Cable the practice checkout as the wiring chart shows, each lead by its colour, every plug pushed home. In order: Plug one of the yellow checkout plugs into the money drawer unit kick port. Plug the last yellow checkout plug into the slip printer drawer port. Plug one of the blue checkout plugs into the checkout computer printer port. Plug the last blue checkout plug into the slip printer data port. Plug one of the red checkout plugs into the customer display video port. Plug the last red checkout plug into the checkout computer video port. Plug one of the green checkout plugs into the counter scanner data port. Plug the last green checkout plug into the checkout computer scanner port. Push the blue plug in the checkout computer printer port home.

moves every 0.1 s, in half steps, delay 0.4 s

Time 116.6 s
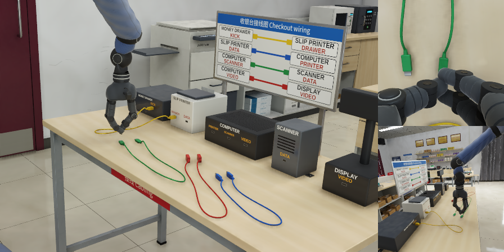C519 R440645675500600500409500459000t500498674i515505676m485505677e430500584

Rt500502498i500498499m500498499
Rt500498500i500502500m500502500
R498490502500502498500t500496501i500503501m500503501
R498474500502508498500t500492501i500507501m500507501
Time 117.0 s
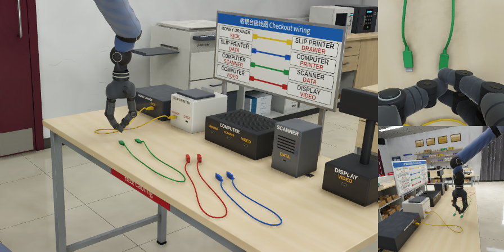C519 R440645676500600500409500459000t500497674i515505676m485505677e430500585

R496460500502512500500t500486502i500511502m500511502
R496456500500512500500t500486501i500511501m500511501
R498464502500508500500t500491501
R498480502
Ri500501500m500501500
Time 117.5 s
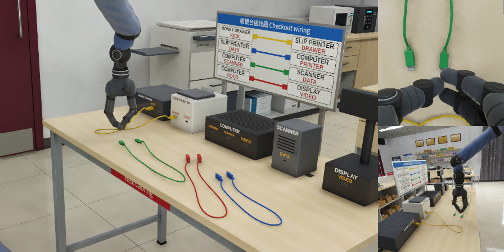C519 R440642676500600501407501463000t500491675i515510677m485510678e429500584

R498498500
Rt500500501
Ri500499500m500499500
Rt500501501 B500499500
